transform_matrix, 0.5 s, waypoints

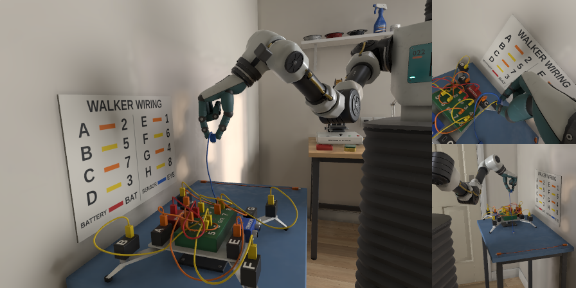R 684 -245 254, 8 -7 -99, 76 -64 11, 1, tips 16 35 124, 16 59 126, 7 45 63, -10 43 56, -22 42 51. Base. Camera 1038 221 324, -60 -78 -16, -79 62 -4
matrix: 0.643 0.761 0.082 0.684 0.766 -0.639 -0.075 -0.245 -0.005 0.111 -0.994 0.254; gripper: 0.001; thumb: 0.016 0.035 0.124; index: 0.016 0.059 0.126; middle: 0.007 0.045 0.063; ring: -0.010 0.043 0.056; little: -0.022 0.042 0.051
base: 0.000 0.000 0.000

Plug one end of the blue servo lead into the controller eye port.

matrix: 0.718 0.616 0.322 0.729 0.616 -0.779 0.117 -0.200 0.323 0.115 -0.939 0.216; gripper: 0.000; thumb: 0.017 0.044 0.122; index: 0.017 0.050 0.123; middle: 0.007 0.045 0.064; ring: -0.011 0.043 0.057; little: -0.021 0.041 0.052
base: 0.000 0.000 -0.001
